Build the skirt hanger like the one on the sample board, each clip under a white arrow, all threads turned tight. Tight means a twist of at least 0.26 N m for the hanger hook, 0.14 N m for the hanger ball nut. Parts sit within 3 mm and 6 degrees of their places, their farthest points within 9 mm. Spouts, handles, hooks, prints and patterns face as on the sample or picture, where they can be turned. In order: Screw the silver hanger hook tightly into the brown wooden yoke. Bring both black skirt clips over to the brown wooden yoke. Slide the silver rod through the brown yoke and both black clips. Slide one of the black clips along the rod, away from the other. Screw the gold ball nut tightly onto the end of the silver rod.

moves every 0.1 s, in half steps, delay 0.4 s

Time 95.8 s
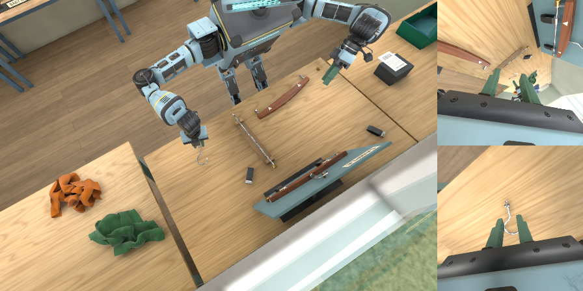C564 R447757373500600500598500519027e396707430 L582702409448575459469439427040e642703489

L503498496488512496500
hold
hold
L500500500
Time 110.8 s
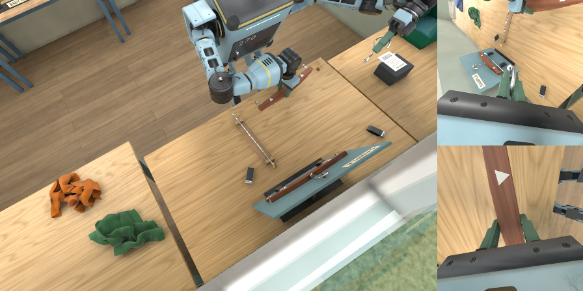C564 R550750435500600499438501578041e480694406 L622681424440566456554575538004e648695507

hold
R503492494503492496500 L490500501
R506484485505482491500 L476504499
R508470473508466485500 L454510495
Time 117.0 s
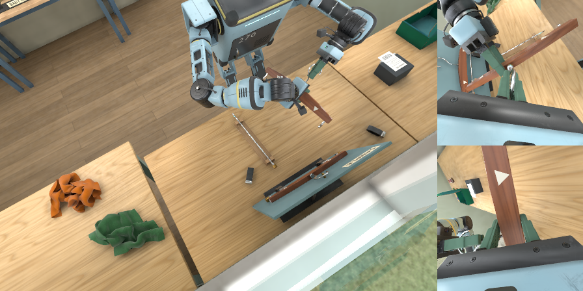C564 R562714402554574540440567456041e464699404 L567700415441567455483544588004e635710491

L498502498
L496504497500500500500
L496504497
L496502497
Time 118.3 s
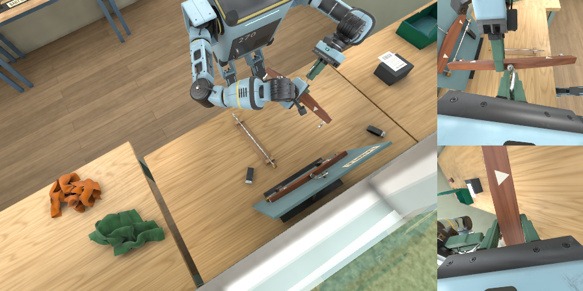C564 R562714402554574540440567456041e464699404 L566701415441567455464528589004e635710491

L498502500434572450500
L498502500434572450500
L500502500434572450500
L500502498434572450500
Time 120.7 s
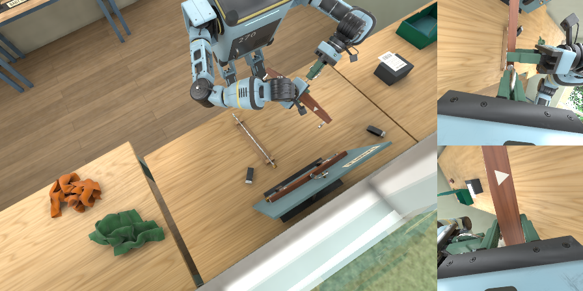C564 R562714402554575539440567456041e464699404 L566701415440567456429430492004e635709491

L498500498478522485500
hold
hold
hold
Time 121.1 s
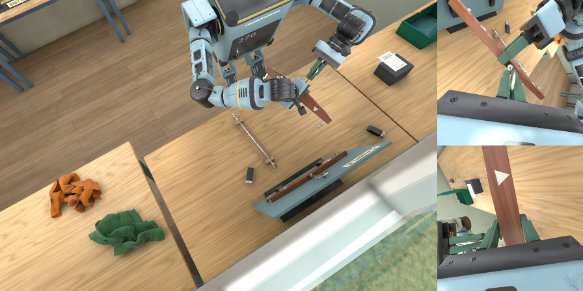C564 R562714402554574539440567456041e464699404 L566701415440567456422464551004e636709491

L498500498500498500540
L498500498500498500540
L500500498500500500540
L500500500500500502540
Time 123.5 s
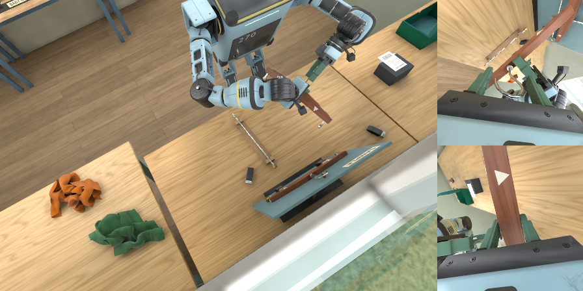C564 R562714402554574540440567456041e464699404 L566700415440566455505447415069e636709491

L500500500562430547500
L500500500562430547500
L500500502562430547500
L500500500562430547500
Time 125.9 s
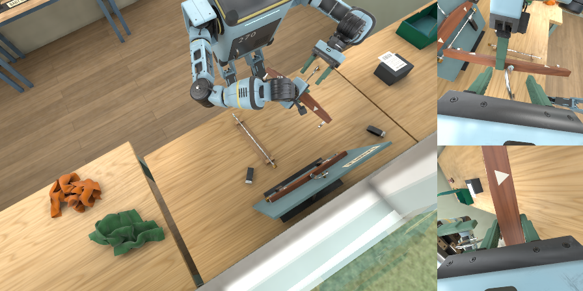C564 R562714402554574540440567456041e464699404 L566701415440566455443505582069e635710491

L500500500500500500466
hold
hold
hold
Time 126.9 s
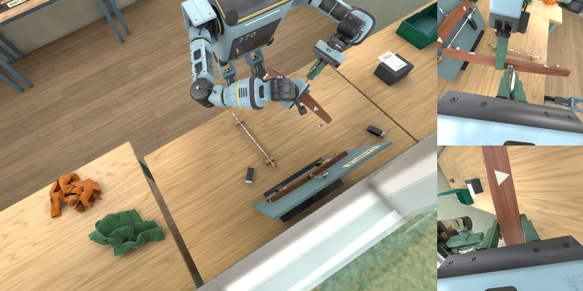C564 R562714402554574539440567456041e464699404 L566701415440567455443504582004e635710491

L500500500438568453500
L500500498436568452500
L500500498436570452500
L502500498436570452500
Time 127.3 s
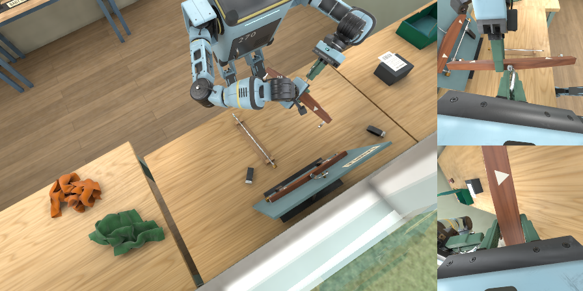C564 R562714402554574540440567456041e464699404 L566701415440567455470533590004e635710491

L502500500436570452500
L500500500436568452500
L500500500436568452500
L500500500436570452500
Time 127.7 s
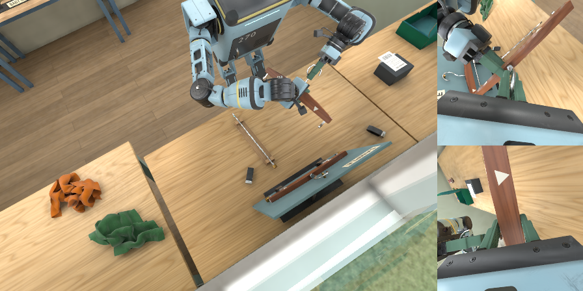C564 R562714402554574539440567456041e464699404 L566701415440567455531570564004e635710491

L500500498436570452500
L500500498436568452500
L500500500436568452500
L500500500434570452500
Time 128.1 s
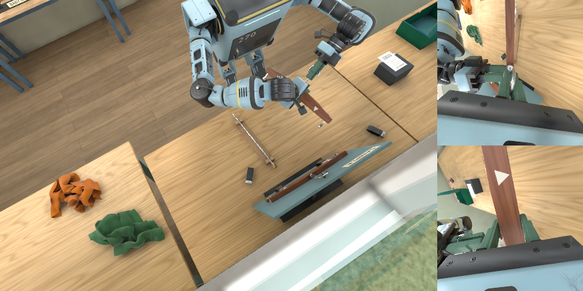C564 R562714402554575539440567456041e464699404 L566701415440567455574568502004e635710491

L502500500434570452500
L502500498436568452500e506494503
L500500498436568452500
L500500500436570452500
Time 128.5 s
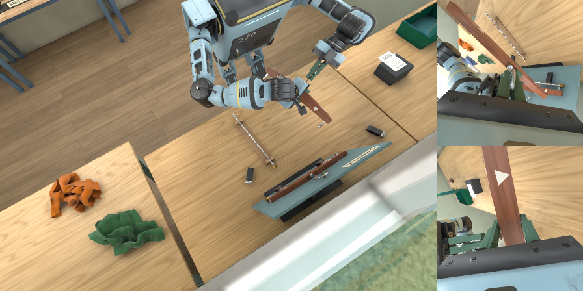C564 R562714402554575539440567456041e464699404 L566701415440567455575526439004e635710491

L500498500436570452500
L500500500436568452500
L500500498436568452500
L500500498436570452500
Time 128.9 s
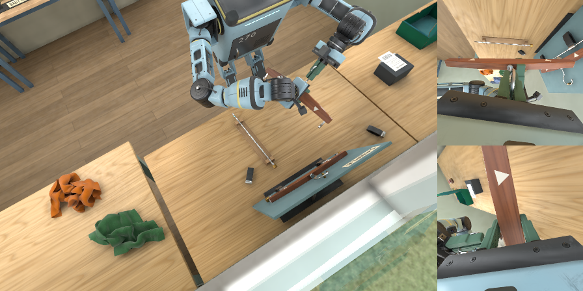C564 R562714402554575539440567456041e464699404 L566701415440566455533469411004e636709492

L502500498436570452500
L502500500436570452500
L500500500436570452500
L500500500436568452500
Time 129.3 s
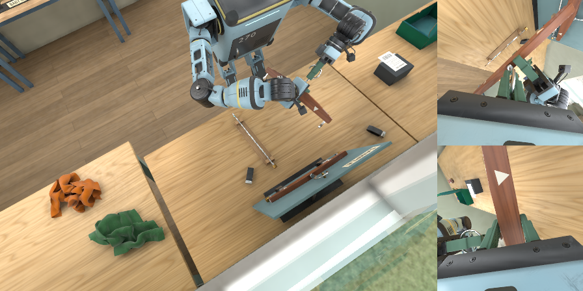C564 R562714402554574539440567456041e464699404 L566701415440567455472431434004e636709491

L500500500436570452500
L502500498438568455500
L502500498449554462500
L500500500463538475500
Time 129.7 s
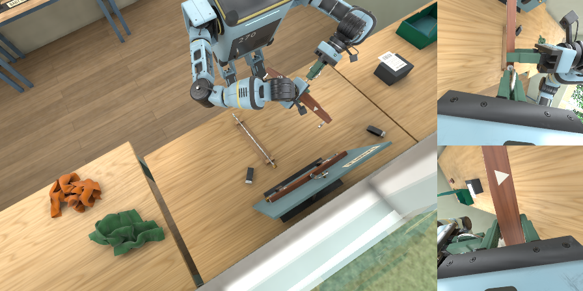C564 R562714402554574539440567456041e464699404 L566701415440567456427432495004e636709491

L500500500480520485500
hold
hold
hold
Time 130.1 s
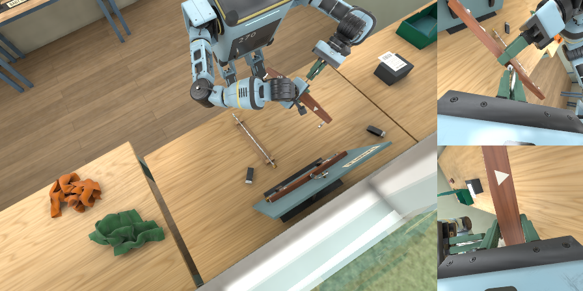C564 R562714402554574539440567456041e464699404 L566701415440567456422465552004e636709491

L500500498500500500540
L500500498500500500540
L500500500500498500540
L500500502500498500540
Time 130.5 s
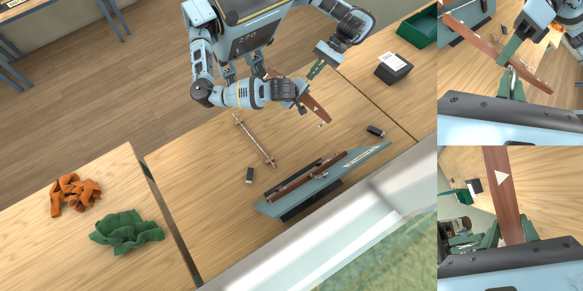C564 R562714402554574540440567456041e464699404 L566701415440567455424471558004e636709491

L500500502500500500530
hold
hold
hold
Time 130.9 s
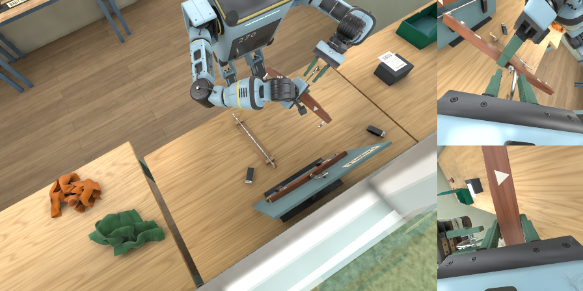C564 R562714402554574540440567456041e464699404 L566701414441567455424471558047e636709491

L500500500505492505500
L500500500518480515500
L500500500535462525500e504496503
L500500500549444537500
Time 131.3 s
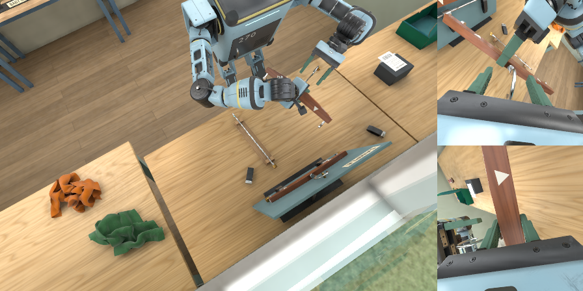C564 R562714402554574540440567456041e464699404 L566701415441567455424471558070e636709491

L500498500558434545500
L500500500562430547500
L500500500564430548500
L500500500564430548500
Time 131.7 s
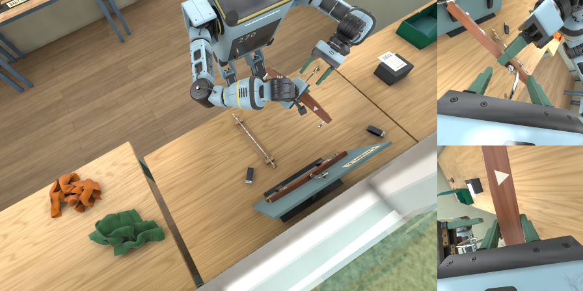C564 R562714402554574540440567456041e464699404 L566701415441567455420452535070e636709492

L500500500562430547500
L500500500562430547500e504496503
L500500500562430547500
L500498500564430548500
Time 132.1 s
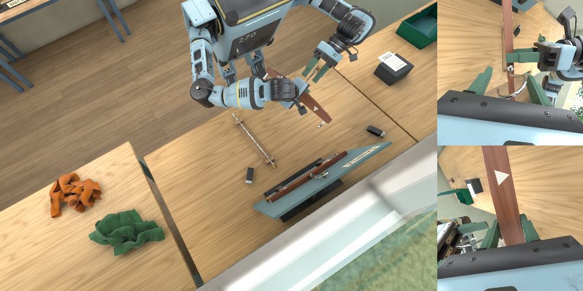C564 R562714402554574540440567456041e464699404 L566701415440566455441426468070e636709491

L498500500564430548500
L498500500564430548500
L500500500562430547500
L502500500562430547500
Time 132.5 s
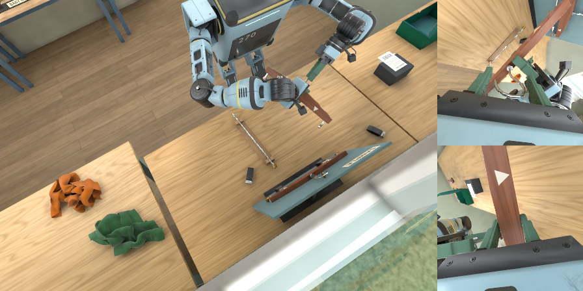C564 R562714402554574540440567456041e464699404 L566701414441566454497442419070e636709492

L500500502562430547500
L500500500562430547500e502496502
L500500500564430548500
L500500500564430548500
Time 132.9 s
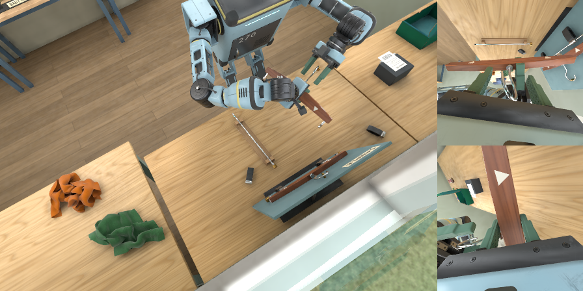C564 R562714402554574540440567456041e464699404 L566701414441566454554491416070e636710491

L500502500562430547500
L500500500562430547500
L500500500562430547500
L500500500564430548500e502498500
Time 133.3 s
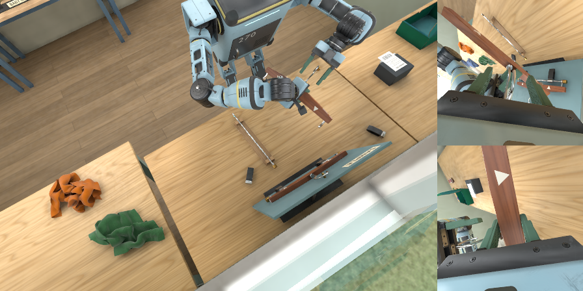C564 R562714402554574540440567456041e464699404 L566701415441567455581546462070e635709491

L500500500564430548500
L500498500562430547500
L500500502562430547500
L500500502562430547500
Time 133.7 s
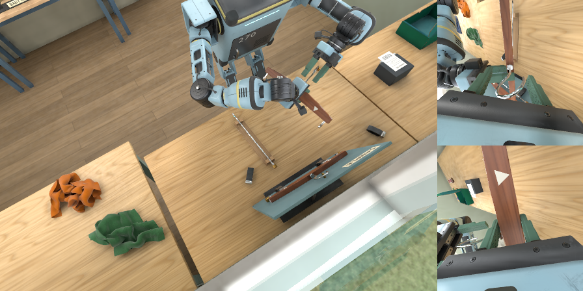C564 R562714402554574540440567456041e464699404 L566701414441567455561574530070e635709491

L500500500562430547500
L500500500562430547500
L500500500557438542500e502498502
L500500500544452533500
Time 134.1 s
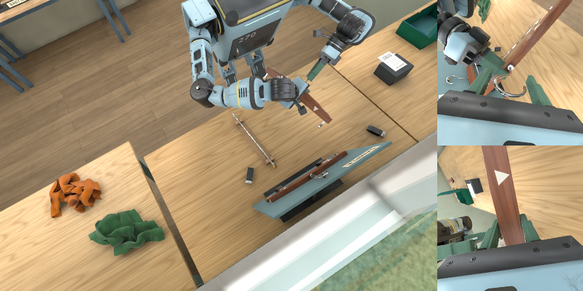C564 R562714402554574540440567456041e464699404 L566701415441567455506559580070e635710491

L500498500527468520500
L500500500511486510500
hold
hold
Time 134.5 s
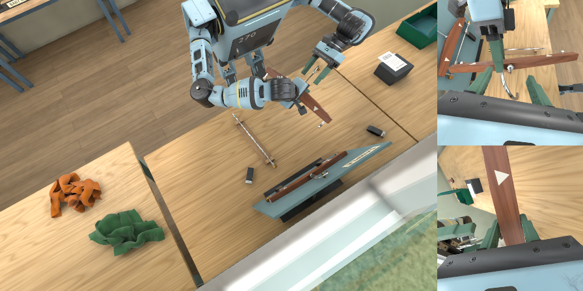C564 R562714402554574540440567456041e464699404 L566701415441567455452515587070e635710491

L500500500500500500460
L500500500500500500460
L500500500500500500460
L500500500500500500460
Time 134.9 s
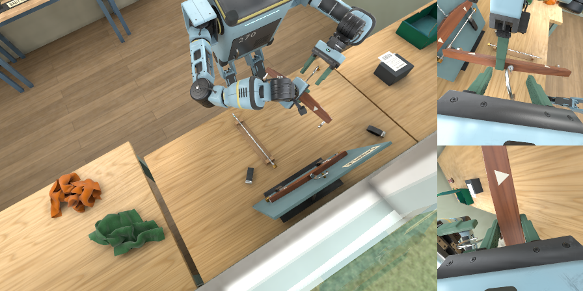C564 R562714402554574540440567456041e464699404 L566701415440567455443505582070e635710491

L500500500500500500466
hold
hold
hold
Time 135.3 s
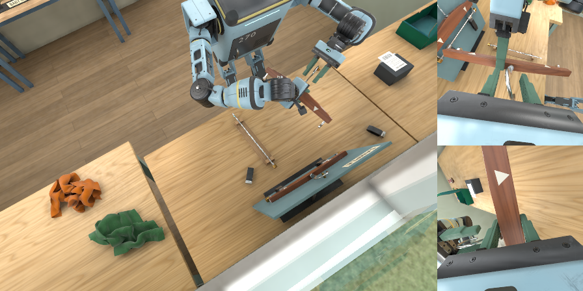C564 R562714402554574540440567456041e464699404 L566701415440567455443505582027e635710491

hold
hold
L500500500487514490500
L500500500473530478500
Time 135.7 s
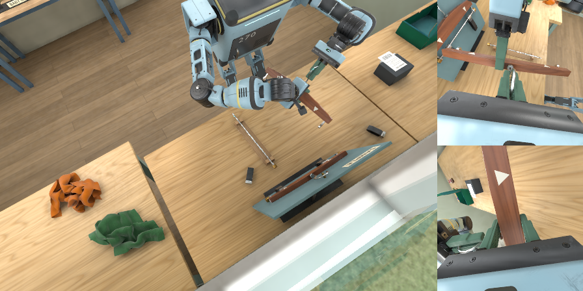C564 R562714402554574540440567456041e464699404 L566701415440567455444505582004e635710491

L500500500456548467500
L500500500443560458500
L500500500438568453500
L500500498436570452500
L500500498436570452500
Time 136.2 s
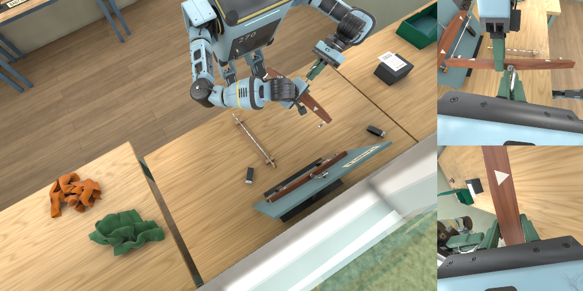C564 R562714402554574540440567456041e464699404 L566701415440567456464527589004e635710491

L500500500436568452500
L500500500436568452500
L500500500436568452500
L500500498436570452500
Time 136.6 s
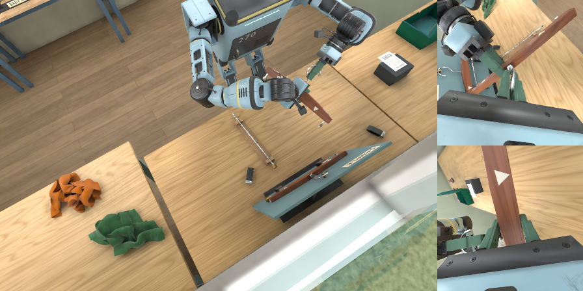C564 R562714402554574539440567456041e464699404 L566701415440567455523568570004e635710491

L500500498436570452500
L500500500436568452500
L500500500436568452500
L502500500436570452500
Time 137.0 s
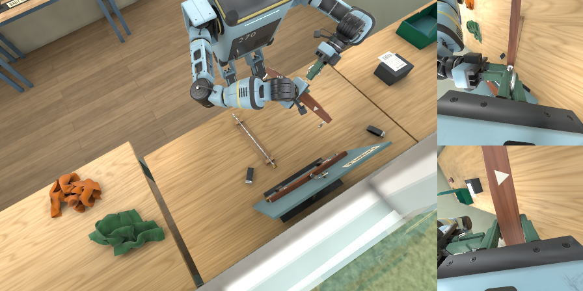C564 R562714402554575539440567456041e464699404 L566701415440567455570570511004e635710491

L502500498436570452500
L500500498436568452500
L500500500434568452500
L500500500434570452500
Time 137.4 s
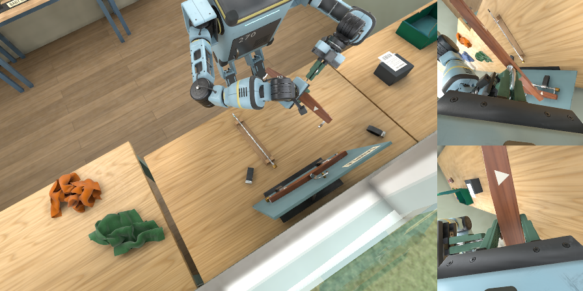C564 R562714402554575539440567456041e464699404 L566701415440567455577533445004e635710491

L500500500436570452500
L500500498436568452500
L500500498436568452500
L502500498436570452500
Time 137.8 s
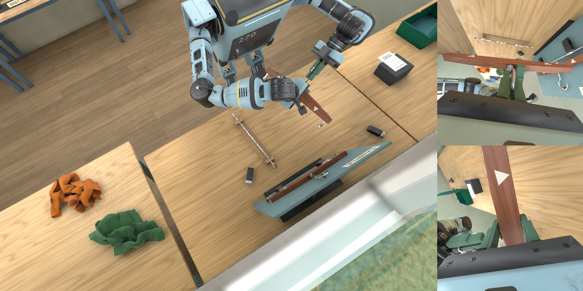C564 R562714402554575539440566456041e464699404 L566701415440566455539476411004e635710491

L502500500436570452500e506494503
L500500500436568452500
L500500500436568452500
L500500498436570452500
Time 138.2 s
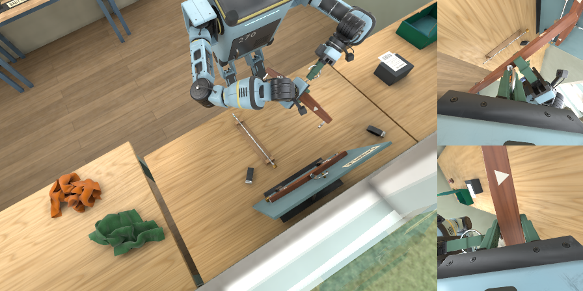C564 R562714402554574539440567456041e464699404 L566701415440567455479433428004e635709491

L500500498436570452500
L500500498436570452500
L500500500438566455500
L500500500451554463500
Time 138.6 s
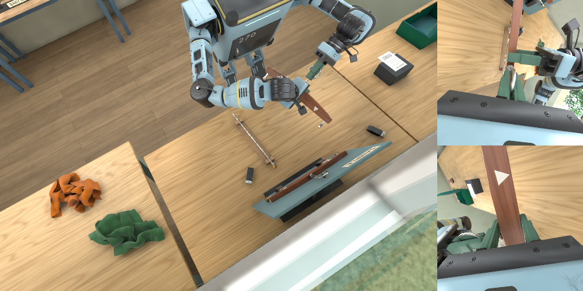C564 R562714402554574539440567456041e464699404 L566701415440567455431429487004e636709491

L500500498464540473500
L500500498480520485500
L500500498493506495500
hold
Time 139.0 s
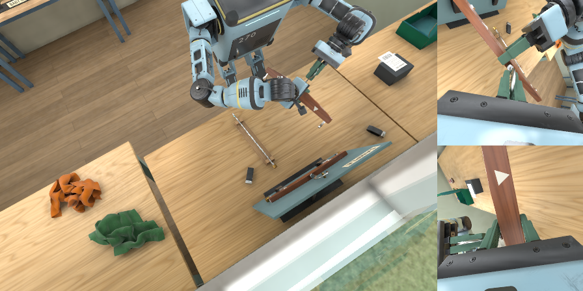C564 R562714402554574540440567456041e464699404 L566701415440567455421461547004e636709491

hold
L500500500500498500540
L500500500500498500540
L500500500500500500540
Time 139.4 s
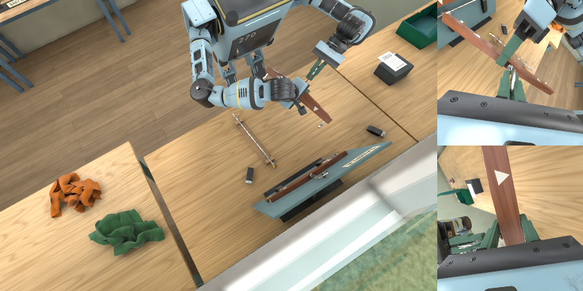C564 R562714402554574540440567456041e464699404 L566701415440567455424471558004e636709491

L500500500500500500540
L500500500500500500532
hold
hold
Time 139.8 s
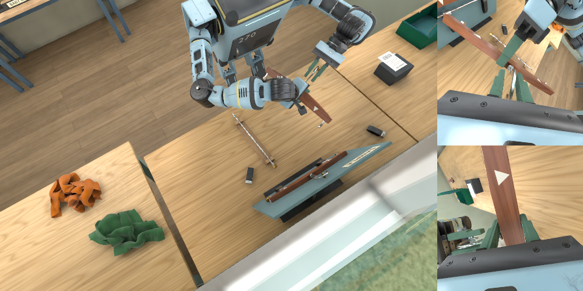C564 R562714402554574540440567456041e464699404 L566701414441567455424471558037e636709491

hold
L500500500502496502500
L500500500513486510500
L500500500525472520500
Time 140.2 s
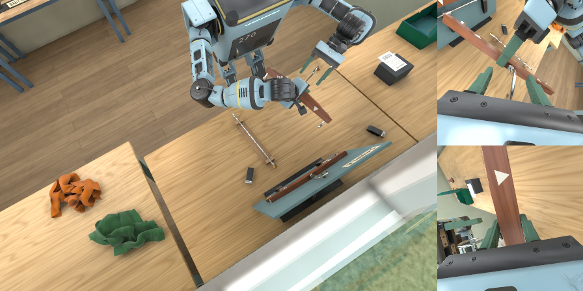C564 R562714402554574540440567456041e464699404 L566701414441567455424471558069e636709491

L500500500542452532500
L500500500555438542500
L500500500562432547500e502496502
L500500500564430548500
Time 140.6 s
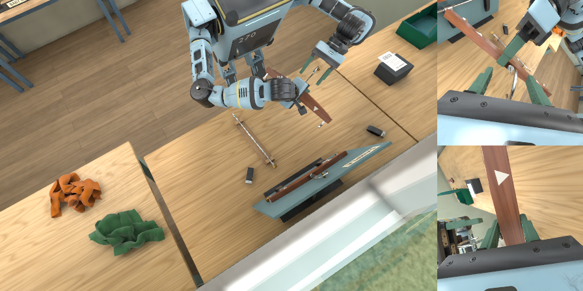C564 R562714402554574540440567456041e464699404 L566701414440567455421460546069e636709491

L500500500562430547500
L498502502562430547500
L500500500564430548500
L500498500564430548500
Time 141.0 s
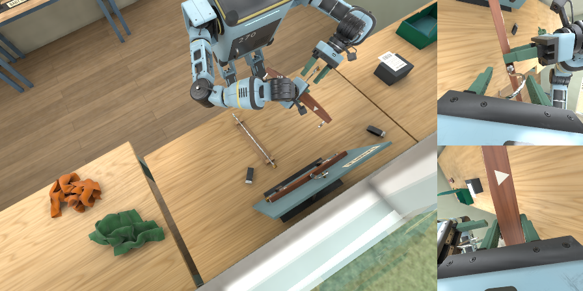C564 R562714402554574540440567456041e464699404 L566701414440566455432428484069e636709492

L500498500562430547500
L500500500562430547500e502496500
L500500500564430548500
L500500500564430548500
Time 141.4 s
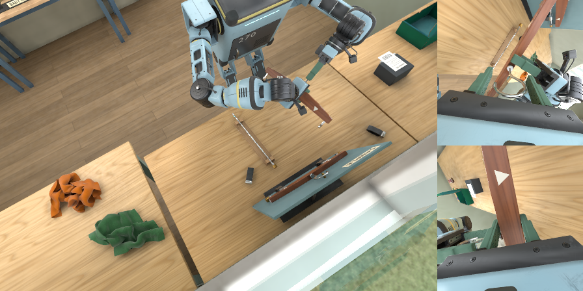C564 R562714402554574540440567456041e464699404 L566701414440566455482434427069e636709492

L500500500562432547500
L500500500562430547500
L500500500562430547500
L500500502564430548500
